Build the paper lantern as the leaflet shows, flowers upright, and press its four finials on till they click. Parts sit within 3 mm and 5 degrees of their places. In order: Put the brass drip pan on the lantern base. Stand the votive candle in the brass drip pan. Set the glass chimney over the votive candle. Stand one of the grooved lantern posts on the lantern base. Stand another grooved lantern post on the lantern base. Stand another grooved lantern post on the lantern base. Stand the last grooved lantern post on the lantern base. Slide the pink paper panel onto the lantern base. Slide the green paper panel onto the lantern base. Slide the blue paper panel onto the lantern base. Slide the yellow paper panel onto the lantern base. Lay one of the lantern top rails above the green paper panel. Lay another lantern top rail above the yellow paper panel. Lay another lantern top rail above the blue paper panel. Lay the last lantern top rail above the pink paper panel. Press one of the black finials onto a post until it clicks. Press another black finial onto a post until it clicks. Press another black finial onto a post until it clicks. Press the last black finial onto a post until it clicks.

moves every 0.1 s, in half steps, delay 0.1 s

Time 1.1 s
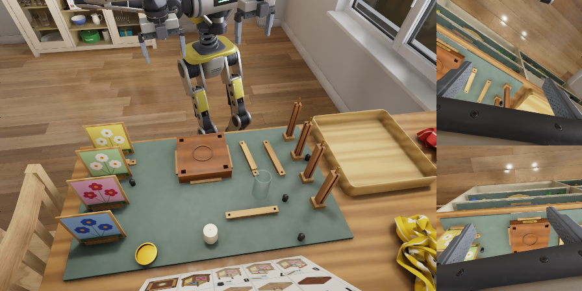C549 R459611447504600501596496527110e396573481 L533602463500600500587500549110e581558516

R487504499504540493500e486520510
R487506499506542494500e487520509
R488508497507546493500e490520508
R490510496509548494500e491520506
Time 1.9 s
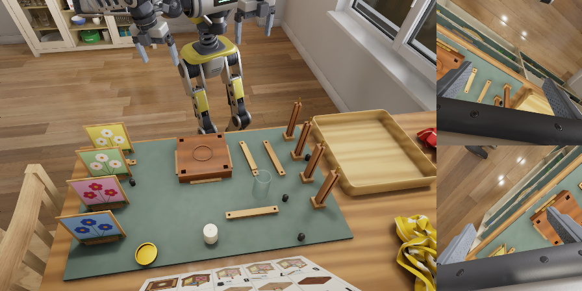C549 R455614446515599505593488464110e391582485 L533602463500600500587500549110e581558516

R507512497516554493500e497534493
R508514498518554495500e500528493
R514512497518554495500e503524488
R518512497518552497500e505526484
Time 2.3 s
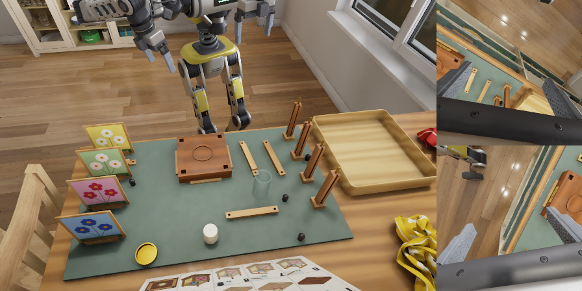C549 R456617445523597509566491426110e391588484 L533602463500600500587500549110e581558516

R521510497520552498500e509524482
R523510498521552501500e511522479
R525506497519550503500e514520478
R528504497520550506500e515512476 Le500496500
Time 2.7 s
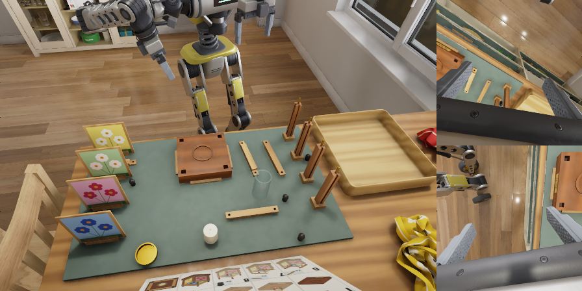C549 R460620445528595513532504405110e393594480 L533602463500600500587500549110e581558516

R530504498520550506500e517506477
R533500497521554508500e519502474 Le499498502
R530498498519550512500e519496474 Le498498503
R525496497516548512500e521494478
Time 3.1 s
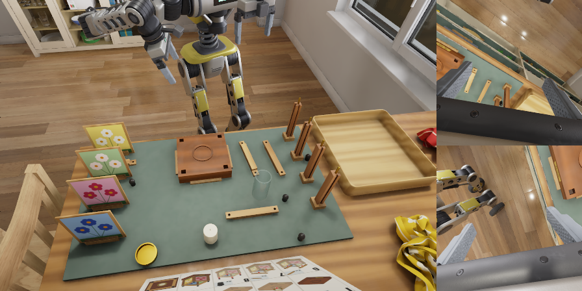C549 R467620444529594517496519402110e396595475 L533602463500600500587500549110e581558516

R524494496513546513500e518488478 Le499498502
R522494495512546515500e518482478 Le502506497
R519492496509548515500e522480481
R517492496508546517500e517478485
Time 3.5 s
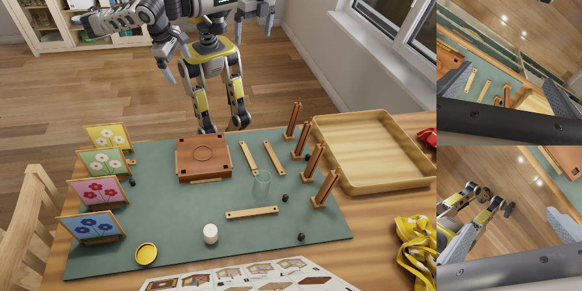C549 R472619443525595517460526412110e401593470 L533602463500600500587500549110e580558516

R513490494507546516500e515474488
R509488494504546517500e514474490
R505486492502544515500e515470491
R503486492502544515500e513468494
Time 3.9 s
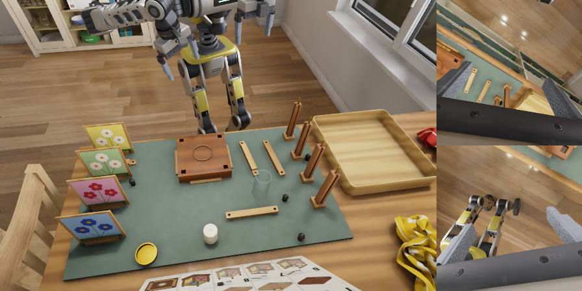C549 R475617442519597514429523433110e404587467 L533602463500600500587500549110e581558516

R500486493500544514500e511468497
R498488492498542515500e510468499
R496486491497538512500e506472502
R494486491495536511500e505474503
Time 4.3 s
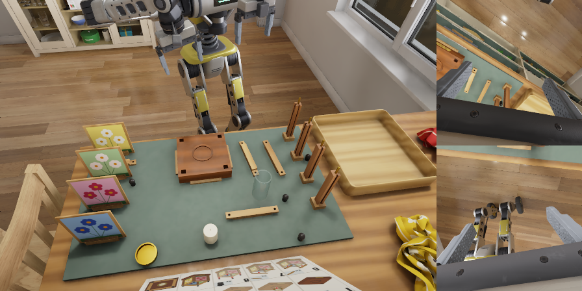C549 R475614441511599509409514460110e407581466 L533602463500600500587500549110e581558516

R491488492496534510500e504476505
R493488493496532510500e504476505
R493488493496530510500e504478505
R492490495496526507500e501482506
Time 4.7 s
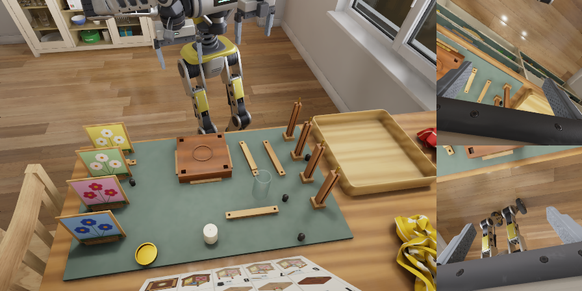C549 R473611439505600504401506485110e408575467 L533602463500600500587500549110e581558516

R492492495497522505500e501484506
R493492496497516505500e502486504
R495494497498512503500e501492503
R497496498499510502500
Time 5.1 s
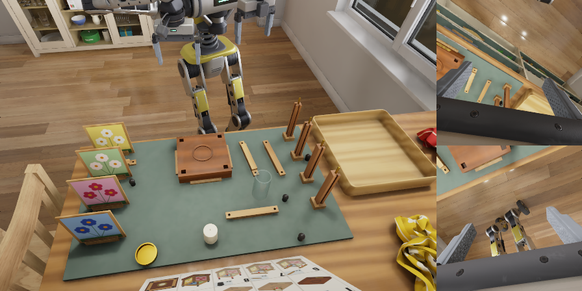C549 R472609438501600501400501502110e408572468 L533602463500600500587500549110e581558516

R498498499499506502500
hold
hold
B500500498
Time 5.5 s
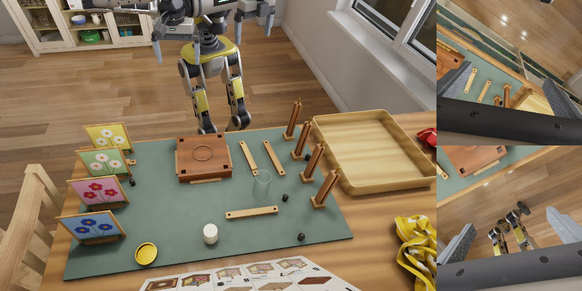C549 R471609437500600500400500507110e408571468 L533602463500600500587500549110e581558516

B500500490
B500500479
R497500501 B500500467
B499500456
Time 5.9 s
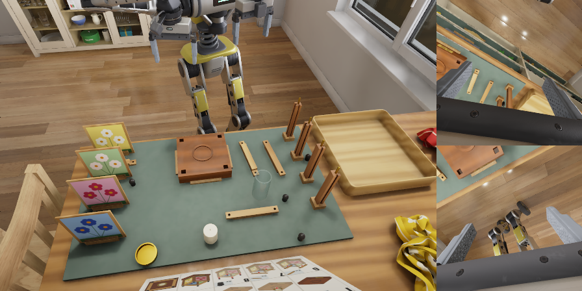C549 R468609438500600500400500509110e406571471 L530602462500600500589500546110e579558514

R497500501 L497500501 B499500446
L497500501 B500500437
R497500501500502500500 B500500431
L498500499 B499500427
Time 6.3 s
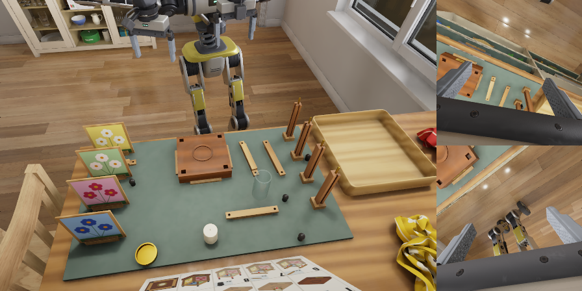C549 R449609445500600500403500525110e393571487 L514602459500600500595500532110e571558502

B499500424
B499500422
B500500423
B500500426
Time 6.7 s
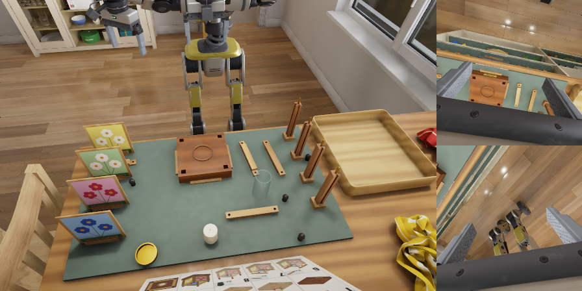C549 R424609459500600500412500547110e379571513 L491602458500600500600500509110e556558487

B499500431
B499500437
B499500445
R501500498 L501500498 B500500455
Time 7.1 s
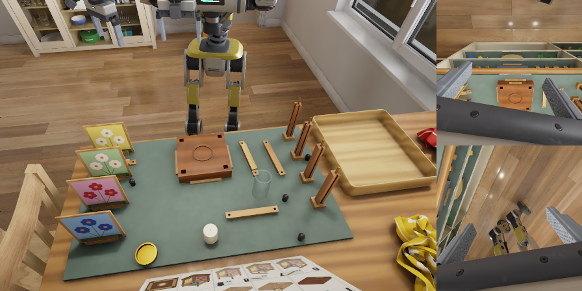C549 R405609477500600500424500564110e372571539 L470602462500600500599500488110e539558477

B500500466
B500500477
R501500498 L503500499 B500500488
R502500497500498500500 L503500499 B504500495
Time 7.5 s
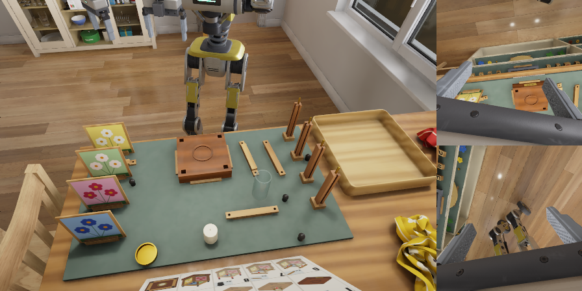C549 R396609488500600500431500573110e371571553 L459602466500600500597500477110e530558473

B514500495
R501500498 B528500489
B540500482
R498502496 B550499477
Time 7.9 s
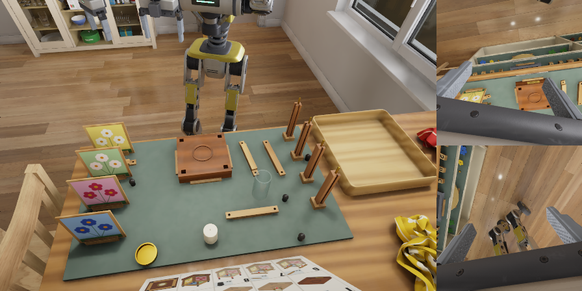C549 R394608485500600500432500573110e369571550 L456602461500600500597500475110e527558466

B557498475
B562498473
R498502499 B563499472
B562499472
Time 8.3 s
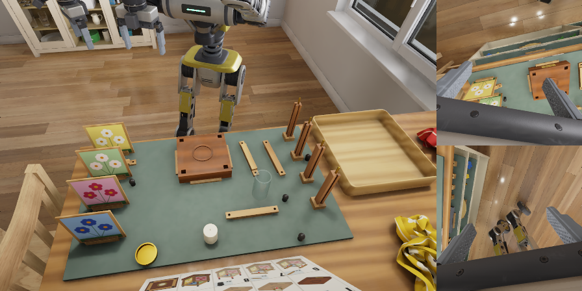C549 R384608472500600500437500578110e362571537 L445602444500600500595500469110e514558441

B557499474
B550498477
B541499482
B530500487
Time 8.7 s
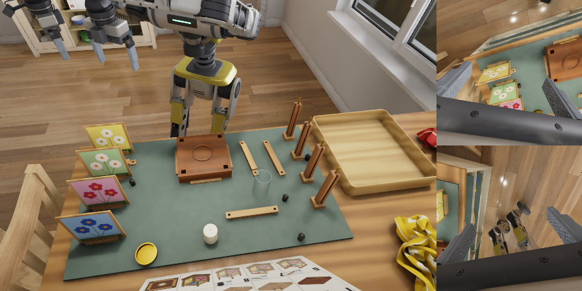C549 R368609454500600500444500583110e354571523 L427602421500600500592500461110e498558416

B517500492
B506500498
B500500506
B499500515
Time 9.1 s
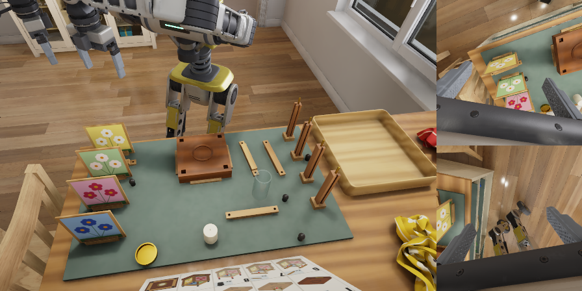C549 R363609449500600500446500584110e351571518 L421602415500600500591500458110e492558407

B499500524
B500500533
R501500498 L503500499 B501500540
B501500547
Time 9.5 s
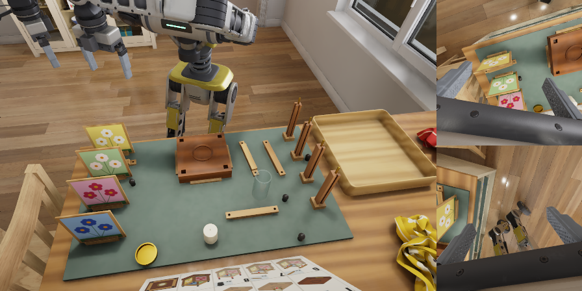C549 R367609442500600500441500581110e351571510 L427602412500600500594500465110e498558409

B500500555
B500500561
R503498499 B500500567
R501500498 L501500498 B500500571
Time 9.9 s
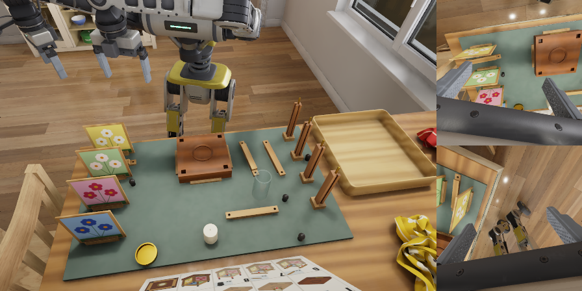C549 R378609425500600500429500570110e350571489 L442602405500600500598500480110e513558413

B500500575
R500500500 B500500578
B500500581
B500500582
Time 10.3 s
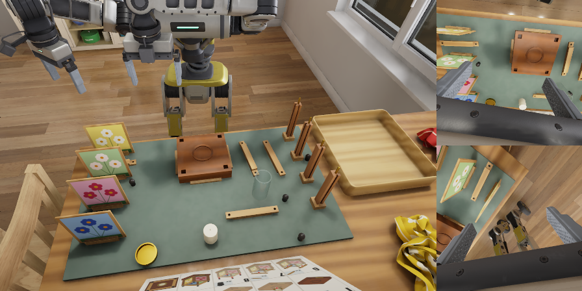C549 R397609405500600500415500552110e356571461 L464602399500600500600500503110e531558423

B500500582
B500500582
B500500580
B500500577
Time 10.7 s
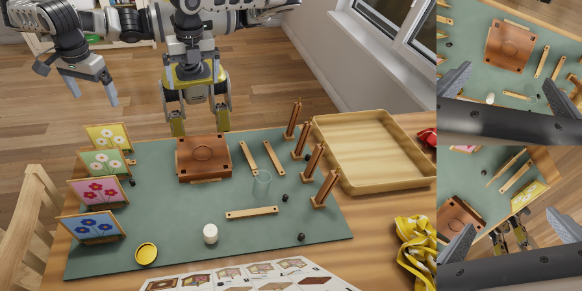C549 R423609388500600500404500530110e369571432 L489602399500600500596500527110e548558439

B500500574
B500500570
B500500565
B500500558
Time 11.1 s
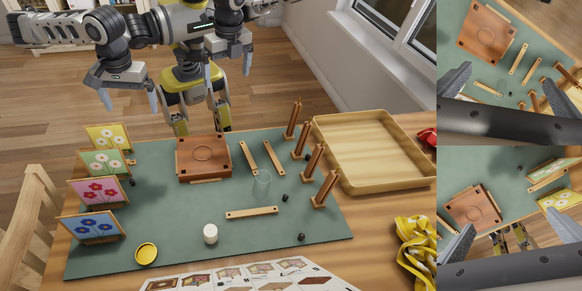C549 R450609378500600500400500507110e387571410 L511602404500600500588500548110e560558457

B500500552
B500500545
R497500501 L498500499 B500500537
B500500528
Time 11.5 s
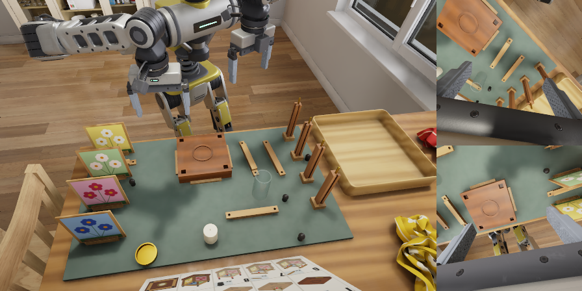C549 R470609376500600500400500491110e403571396 L526602411500600500579500562110e566558470

B500500520
B500500512
L498500499
hold
